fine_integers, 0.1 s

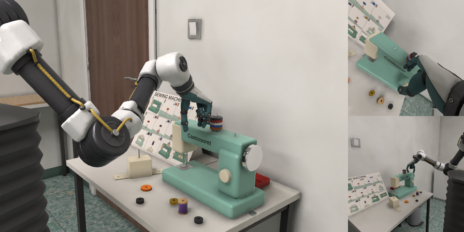R 490 -413 270, 1 0 -100, 95 -30 1, 55, tips 15 12 125, 24 82 126, 6 82 125, -10 40 66, -21 39 59. Base. Camera -429 -879 559, 84 49 -24, 51 -86 1
49002,-41343,27005,25255,18562,47,5539,1479,1152,12454,2403,8201,12556,633,8181,12520,-966,4028,6628,-2096,3943,5916,0,0,0

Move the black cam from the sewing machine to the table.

51975,-42951,31331,25164,18730,-85,5556,1492,1127,12439,2404,8285,12552,629,8255,12517,-968,4028,6635,-2149,3940,5859,-13,21,0
